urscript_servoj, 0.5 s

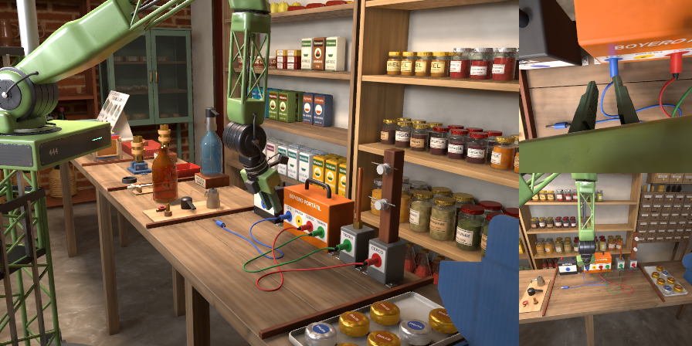R joints -5 55 128 -44 -29 -6, 732 142 71, 26 36 -90, 81 -59 0, 26. Torso joints 816. Base. Camera 1016 -1151 501, -24 94 -24, 97 25 0
servoj([-0.0904, 0.9669, 2.2381, -0.7638, -0.5049, -0.0984])
rq_move(190)
set_torso([0.816])
set_base([0.000, 0.000, 0.0000])

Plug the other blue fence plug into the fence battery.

servoj([-0.0744, 0.9764, 2.2496, -1.0964, -0.4872, -0.1672])
set_base([0.000, 0.000, -0.0001])
